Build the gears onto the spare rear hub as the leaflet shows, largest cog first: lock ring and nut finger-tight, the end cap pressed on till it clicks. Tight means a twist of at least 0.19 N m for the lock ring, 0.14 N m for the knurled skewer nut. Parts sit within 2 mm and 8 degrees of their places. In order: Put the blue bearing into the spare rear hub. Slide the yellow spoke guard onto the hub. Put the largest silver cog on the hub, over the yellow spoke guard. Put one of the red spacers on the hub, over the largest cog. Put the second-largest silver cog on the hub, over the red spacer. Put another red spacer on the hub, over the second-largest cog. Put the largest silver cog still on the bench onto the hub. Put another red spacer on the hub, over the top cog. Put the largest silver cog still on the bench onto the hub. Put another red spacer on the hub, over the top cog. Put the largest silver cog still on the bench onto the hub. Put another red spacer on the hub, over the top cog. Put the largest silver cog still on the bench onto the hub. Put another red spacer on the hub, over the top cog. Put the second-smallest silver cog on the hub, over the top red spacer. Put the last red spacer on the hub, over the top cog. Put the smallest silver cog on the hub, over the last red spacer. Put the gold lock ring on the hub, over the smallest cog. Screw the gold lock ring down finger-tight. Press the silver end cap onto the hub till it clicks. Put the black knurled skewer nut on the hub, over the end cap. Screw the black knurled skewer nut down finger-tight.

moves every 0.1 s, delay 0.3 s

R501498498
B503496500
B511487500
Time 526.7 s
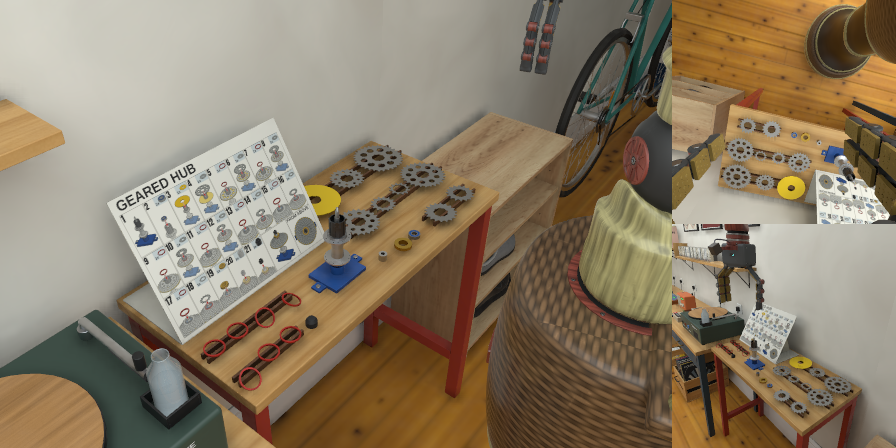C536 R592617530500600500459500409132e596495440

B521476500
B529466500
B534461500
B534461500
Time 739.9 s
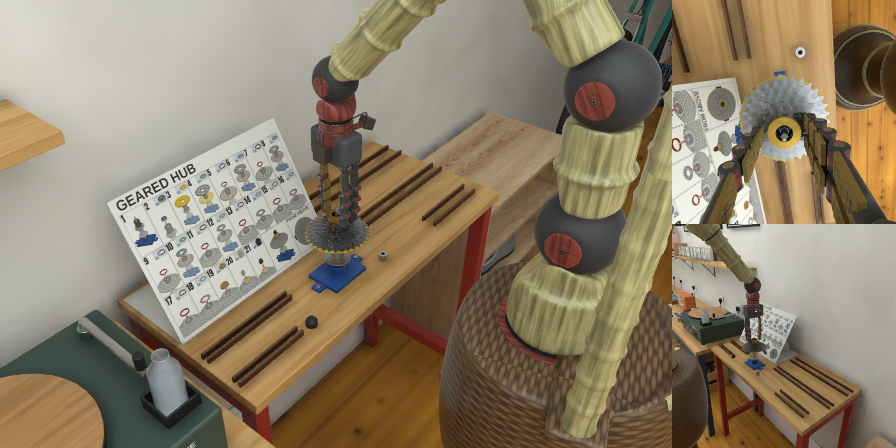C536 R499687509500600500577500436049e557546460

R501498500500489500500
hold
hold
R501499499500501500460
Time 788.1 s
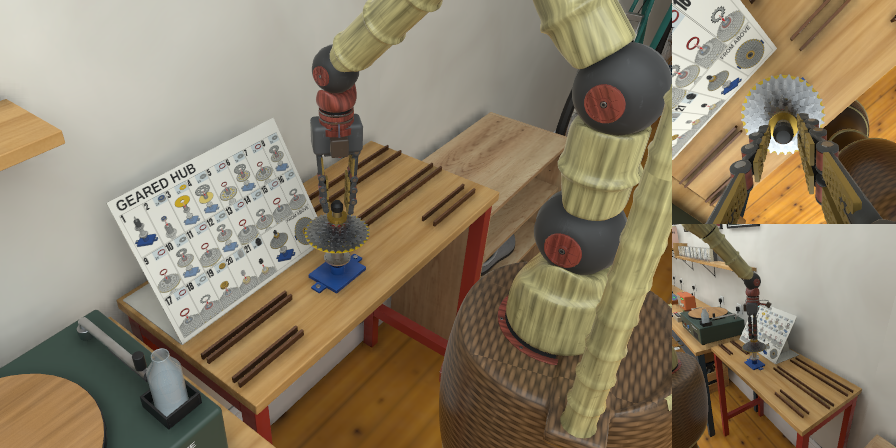C536 R499682509500600500597500523033e559545458

hold
R501499499500500501467
hold
R501499500500500500500
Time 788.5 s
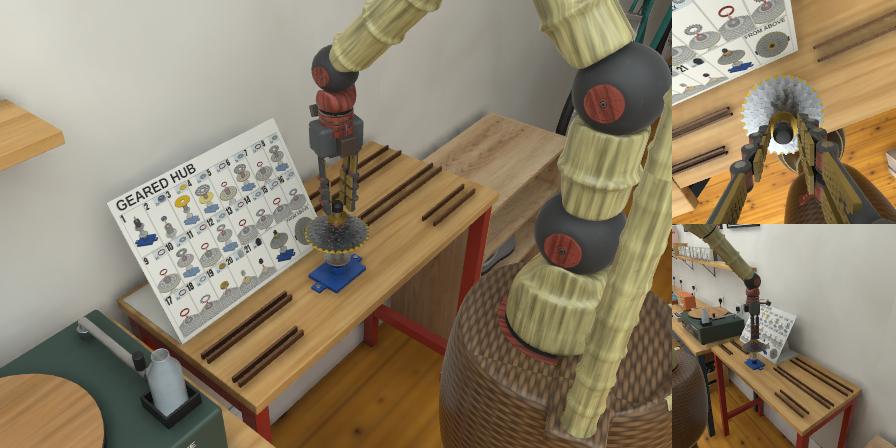C536 R499682509501600500587499549033e559545458

hold
hold
hold
hold
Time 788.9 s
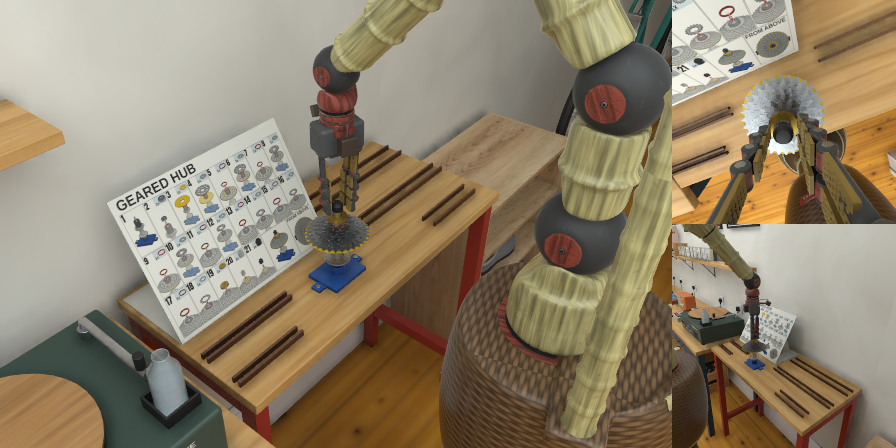C536 R499682509500600500587500549033e560545458

hold
hold
hold
R502498500500504500500
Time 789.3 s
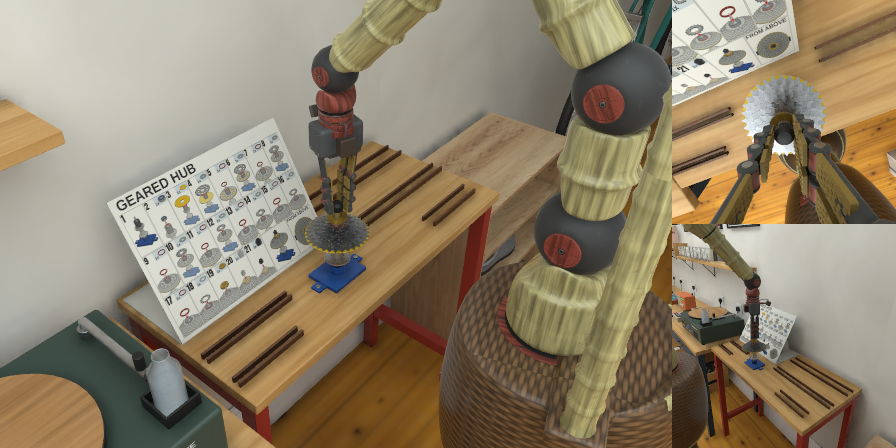C536 R499682509500600500587500549022e559545458

R502498500500523500500
R502498500500543500500
R502498500500552500500
R502498499500554500500
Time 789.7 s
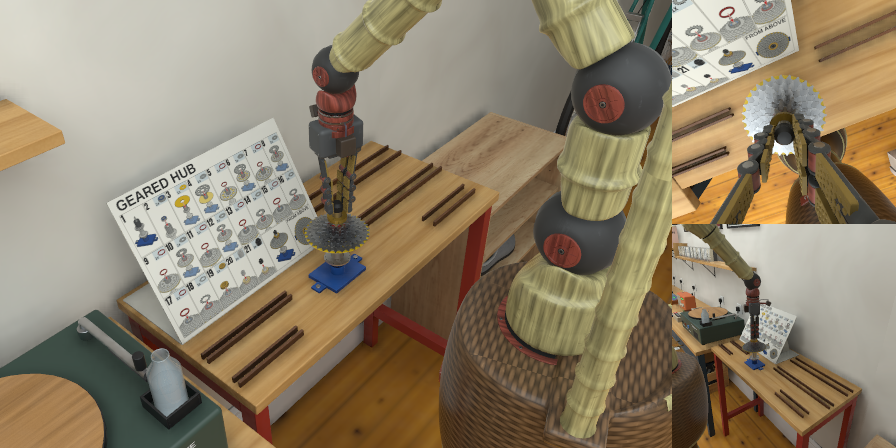C536 R499682509500600500588500547022e559545458

R502498499500554500500
R502498499500554500500
R501498499500555500500
R501498499500555500500
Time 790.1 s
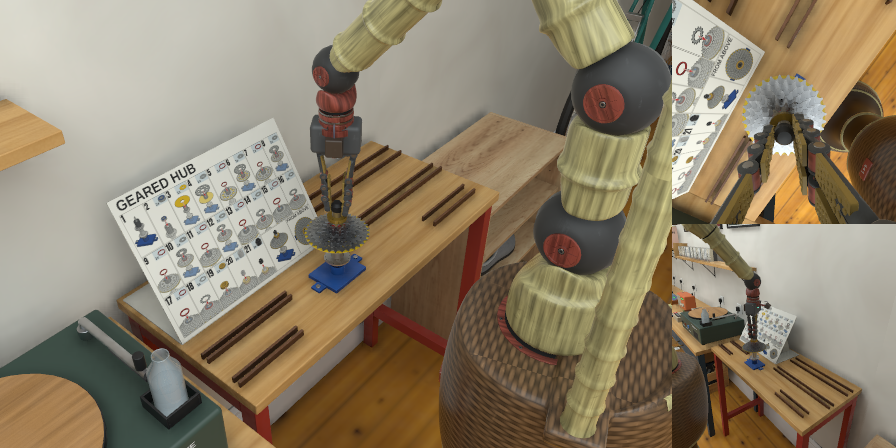C536 R499682509500600500598500479022e559545458

R501498499500554500500
R501497499500554500500
R501497499500554500500
R501497500500554500500
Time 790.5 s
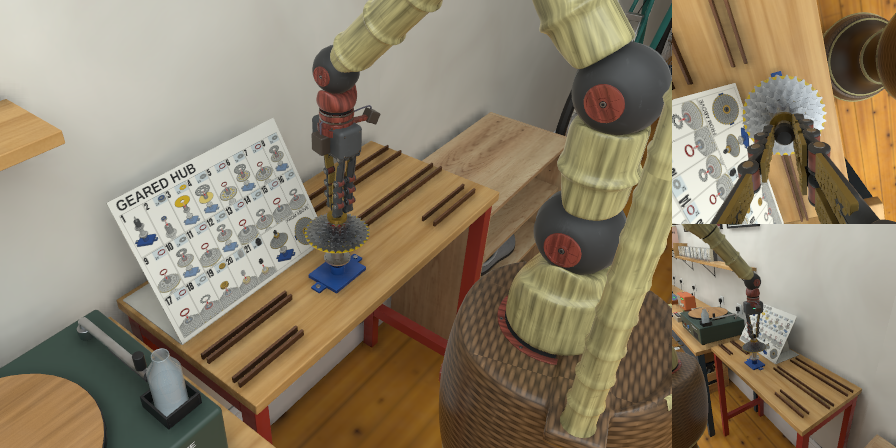C536 R499682509500600500552500415022e559545458

R501497500500554500500
R501497500500554500500
R500497500500554500500
R500497500500554500500
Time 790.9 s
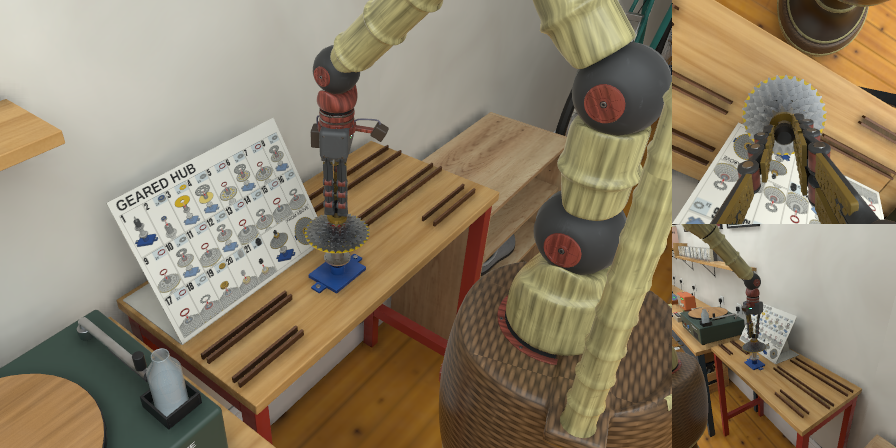C536 R499682509500600500474500403021e560545458

R500497500500553500500
R501497500500553500500
R501497500500554500500
R501497501500554500500
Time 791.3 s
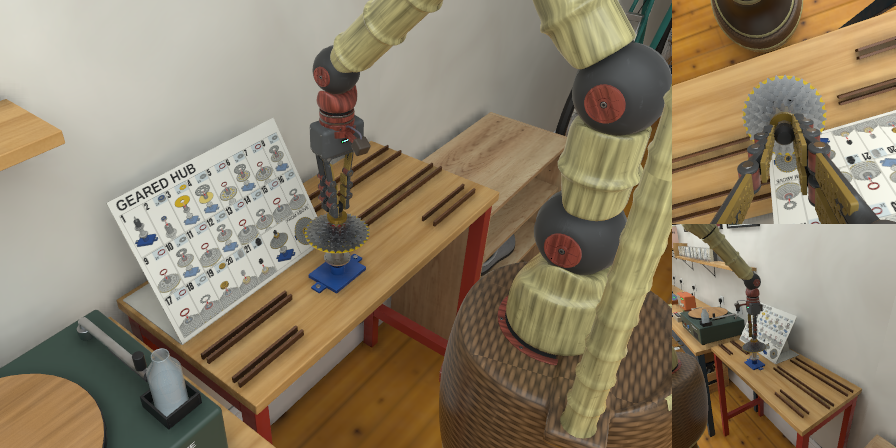C536 R499682509500600500412500452021e559545458

R501497501500554500500
R501497501501554500500
R501497501501554500500
R501497501500554500500
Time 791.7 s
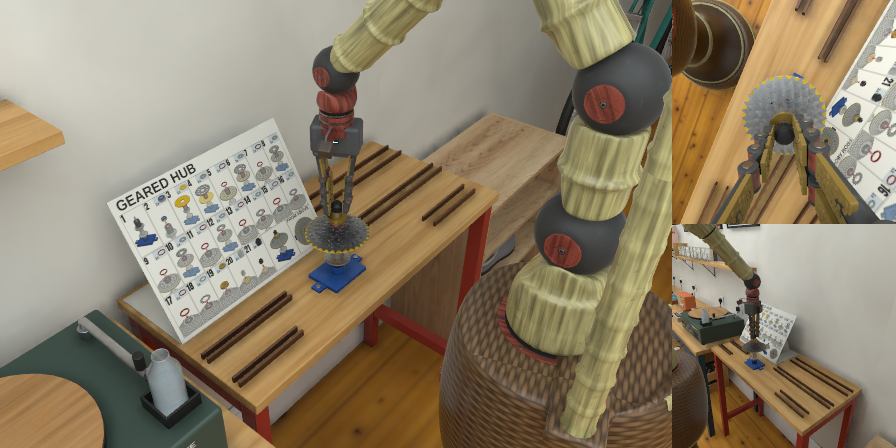C536 R499682509500600500404500530021e559545458

R502497501500554500500
R502497501501554500500
R502497501501554500500
R502497500500550500500
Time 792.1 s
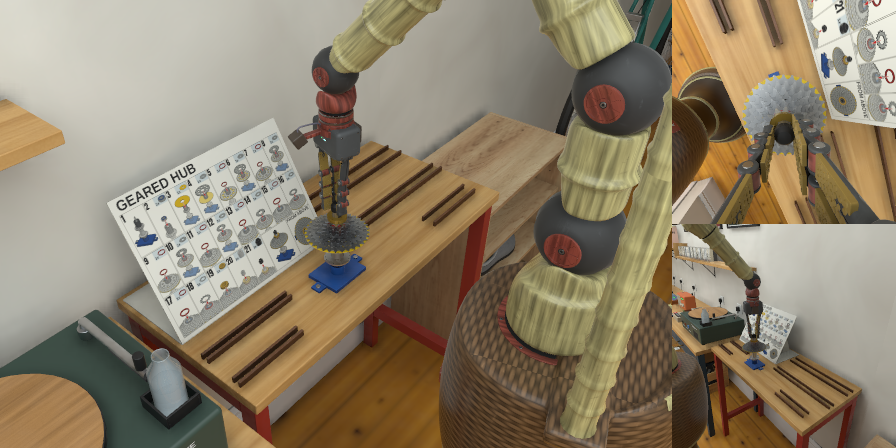C536 R499683509500600500456500590021e559545458

R502497500500531500500
R502497500500511500500
hold
hold
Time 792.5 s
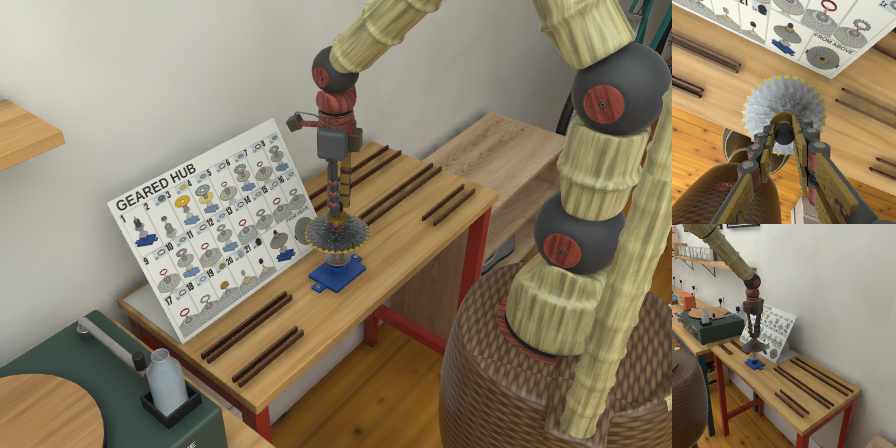C536 R499683509500600500532500595021e559545458

R502497500500500500515
R502497500500500500511
hold
hold
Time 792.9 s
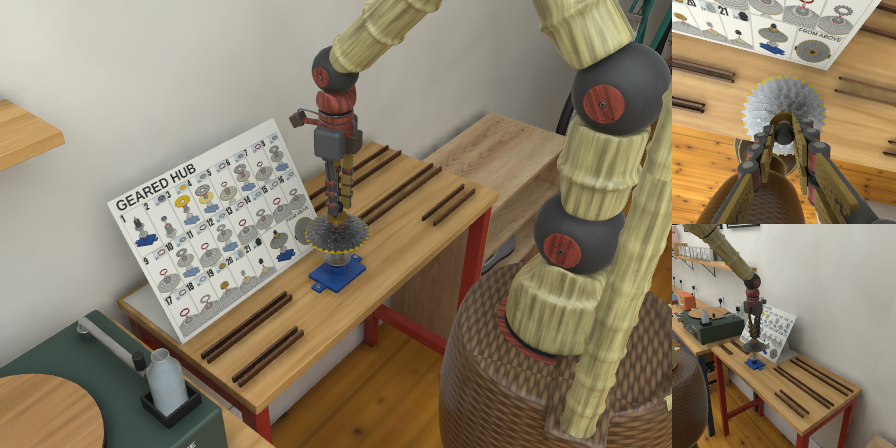C536 R499683509500600500542500591021e559545458

hold
hold
hold
hold
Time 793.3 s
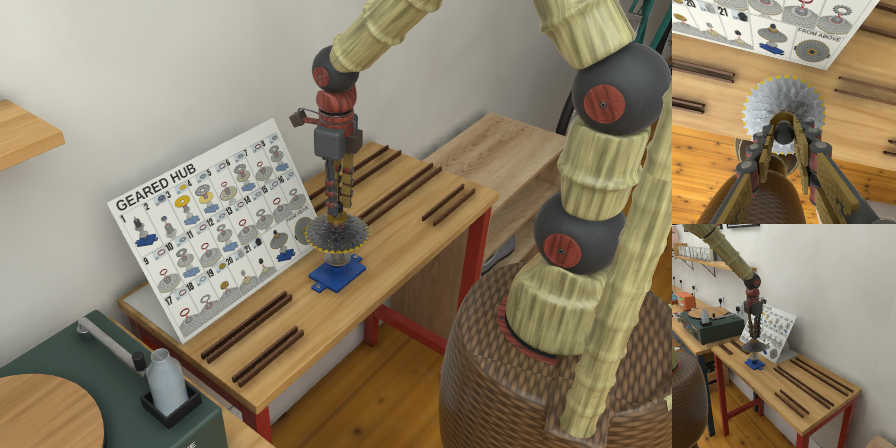C536 R499682509500600500542500591026e560545458

R501499499500487500500
R501499499500466500500
R501498500500452500500
R501498500500447500500
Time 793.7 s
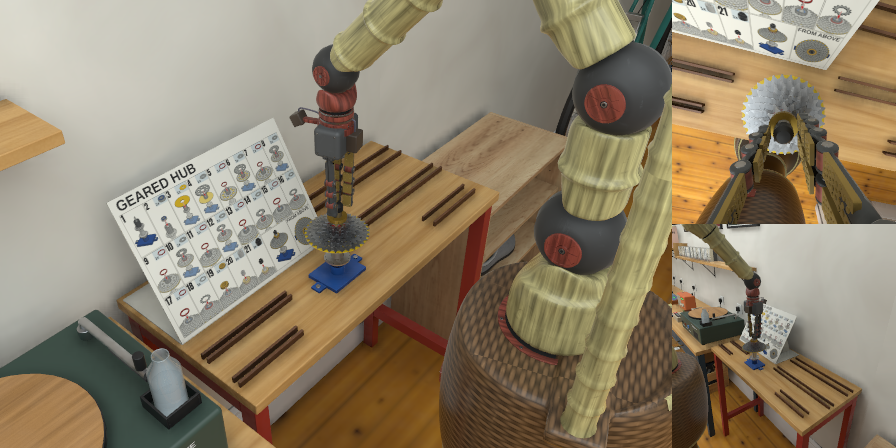C536 R499682509500600500540500592033e560545458

R501499500500446500500
R501499499500446500500
R501499499500446500500
R501498500500446500500
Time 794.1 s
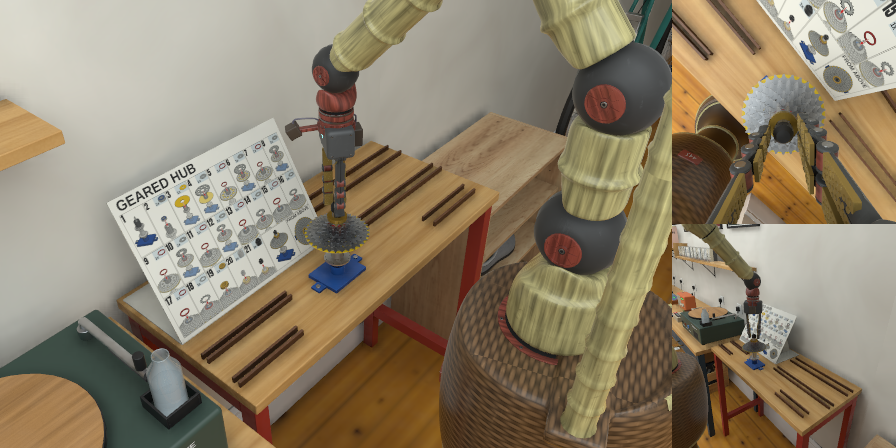C536 R499682509500600500470500596033e560545458

R502498500500446500500
R501498500500446500500
R501499499500447500500
R501499499500447500500
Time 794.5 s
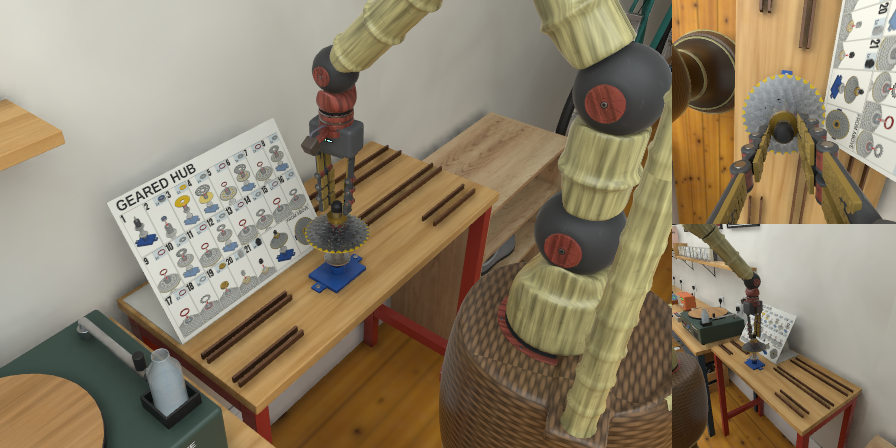C536 R499682509500600501410500544033e560545458

R501499500500446499500
R501498500500446499500
R501498500500446500500
R501498500500446500500
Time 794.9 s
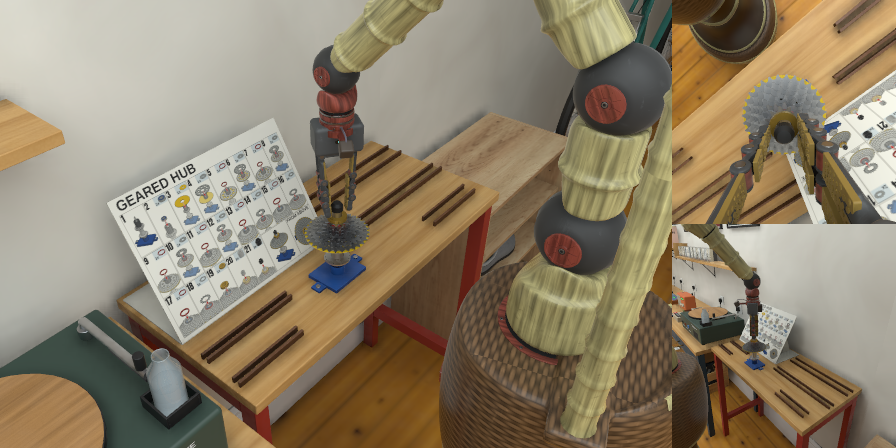C536 R499682509500600501406500466033e560545458

R501499499500446500500
R501499499499446500500
R501499500500447500500
R501498500500447500500
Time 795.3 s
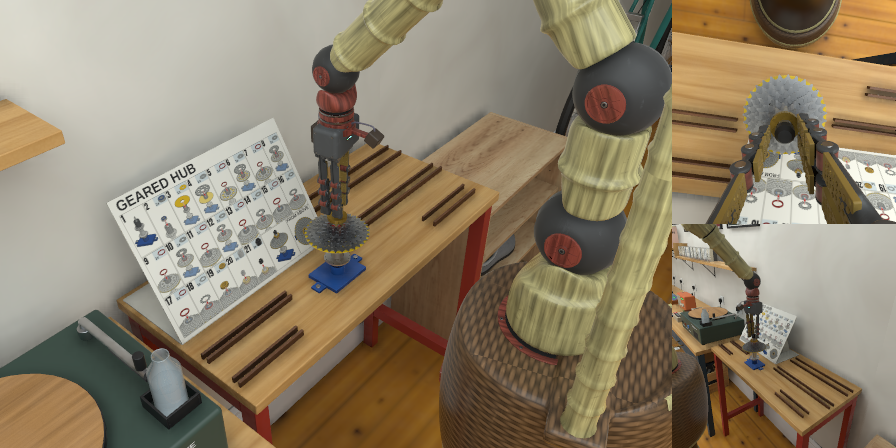C536 R499682509500600501460501409033e560545458

R501498499500446500500
R501498500500446500500
R501499500500446500500
R501499500500446500500
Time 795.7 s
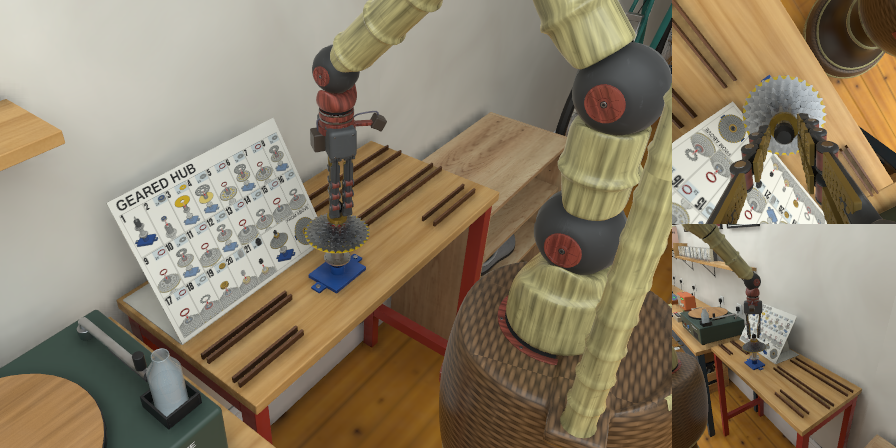C536 R499682509500600500538500407033e560545458

R501499499500446500500
R501498499500447500500
R501498499500447500500
R501498500500446500500
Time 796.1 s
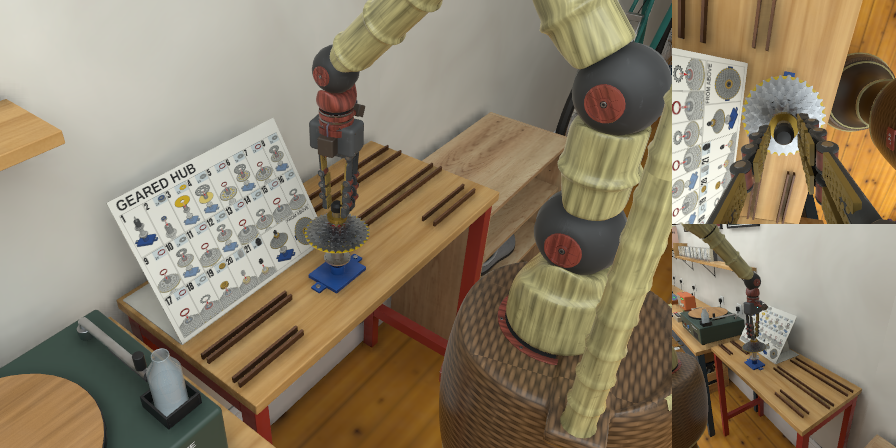C536 R499682509500600500593500464033e559545458

R501499500500458500500
R501499500500480500500
hold
hold
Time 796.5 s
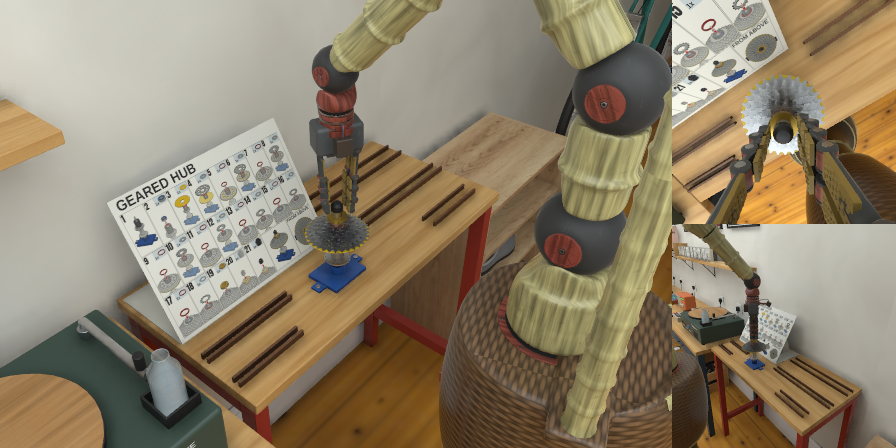C536 R499682509500600501592499540033e559545458

R501498499500500500467
hold
hold
hold
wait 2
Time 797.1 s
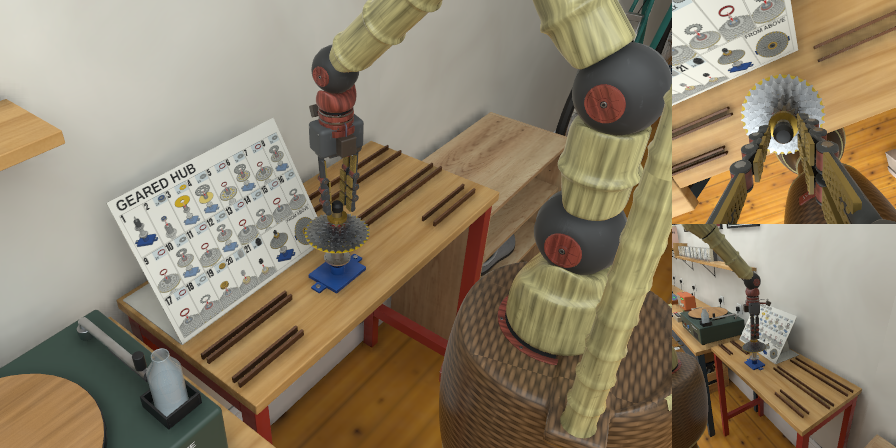C536 R499682509501600500587499549033e559545458

hold
hold
hold
hold
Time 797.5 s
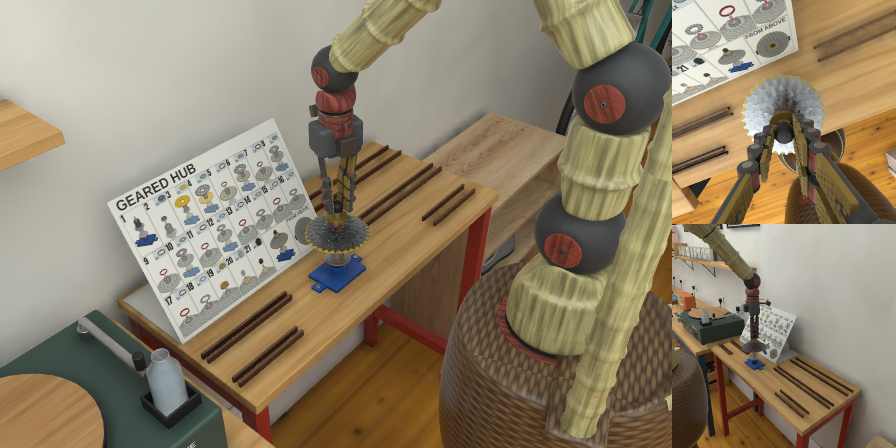C536 R499682509501600500587499549022e559545458

R501499500500504500500
R501498500500522500500
R501498500500542501500
R501498500500552501500
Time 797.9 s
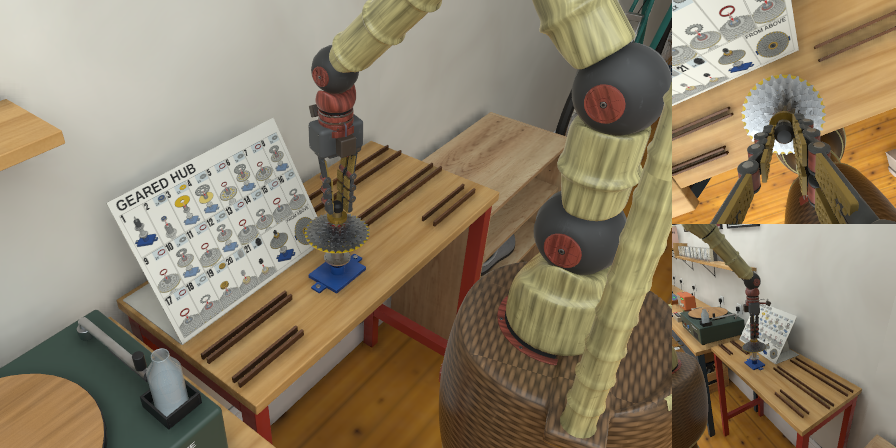C536 R499682509500600500587499549021e559545458

R501498500500554500500
R502498500500554500500
R502498500501554500500
R502498500501554500500
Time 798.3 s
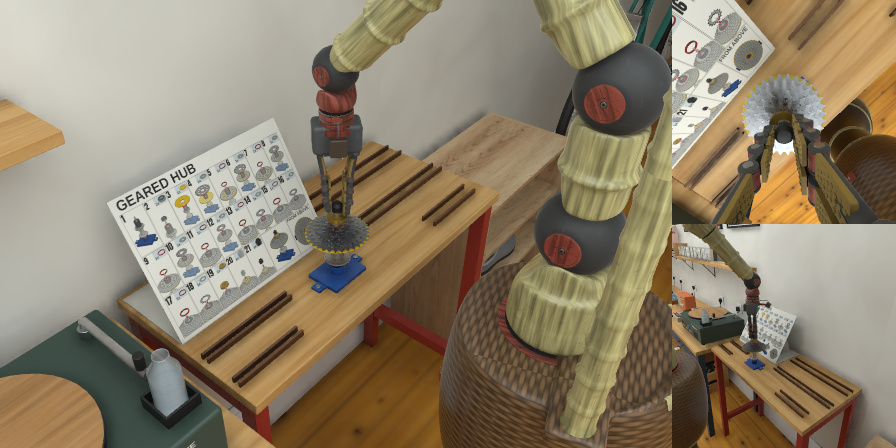C536 R499682509500600500600500499021e559545458

R502498500500554500500
R502498500500554500500
R502498500501554500500
R502498500501553500500
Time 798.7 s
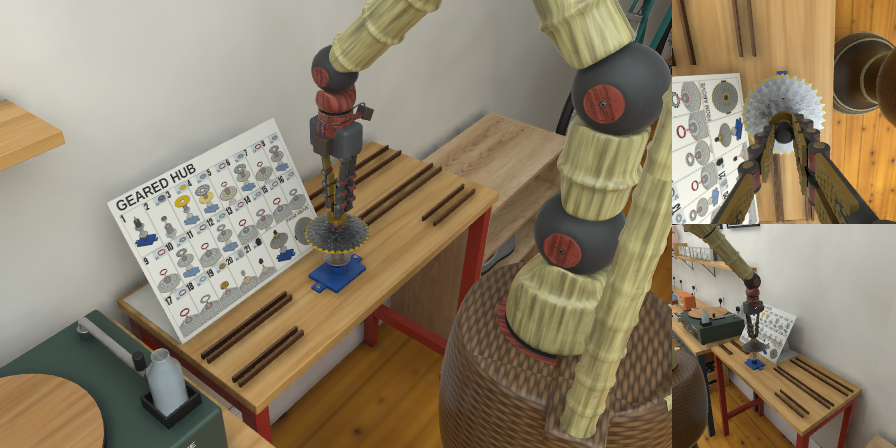C536 R499682509500600500568500427021e560545458

R502498500500553500500
R502498500500554500500
R501498500501554500500
R501498500501554499500
